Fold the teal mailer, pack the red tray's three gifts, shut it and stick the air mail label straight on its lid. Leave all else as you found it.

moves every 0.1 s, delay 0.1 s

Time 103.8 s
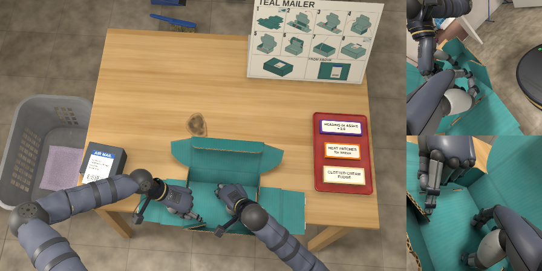C566 R523842344500600501450499587055t515512624i524582625m507582625r490540566l478539559e594822276 L487841337508600498404508526000t533422594i528390621m506460564r490463559l478462555e397764315

Li501500500
hold
Li501501501
hold
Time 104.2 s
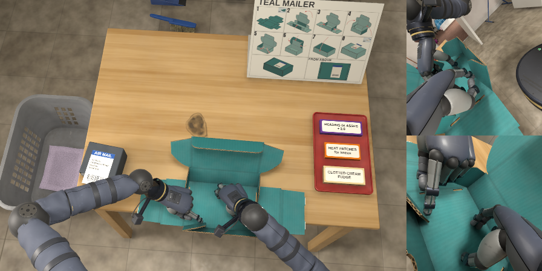C566 R523842344500600501450499587055t515512624i524582625m507582625r490540566l478539559e594822276 L487841337509600498404509526000t533422594i529389621m506460564r490463559l478462555e396764315

Rt502502500
L499501502500499500500
L492498508499495499500
Rm499500500 L483495514499491497500
Rt502502501 L476495513499489496500
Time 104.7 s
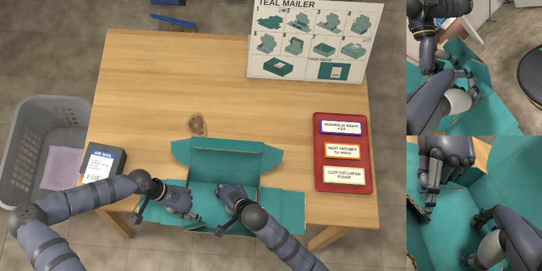C566 R523842344500600501450499587055t515512624i524582625m507582625r490540566l478539559e594822276 L486840339509600498403510523000t533422594i529390621m506460564r490463559l478462555e395764314

L472497508499489495500
L472497501500490495500
L473496496500492495500
L477490495500493496500e483492475
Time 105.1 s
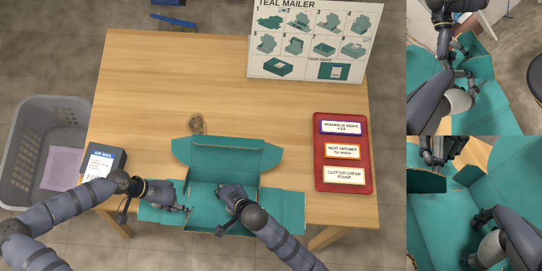C566 R523842344500600501450499587055t515512624i524582625m506582625r490540566l478539559e594822276 L475838342517599499402517507000t533422594i529390622m506460564r490463559l478462555e386764303

L482483494499494497500
L490472495500494497500
L496462496500494497500
L500452496500494497500
